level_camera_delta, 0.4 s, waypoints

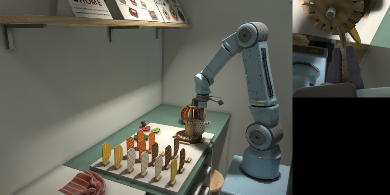R 286 435 1239, -1 100 0, 8 0 100, 8. Base. Camera 581, 0 26 97, 100 0 0

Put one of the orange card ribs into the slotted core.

R422496459500458500501 B500500500
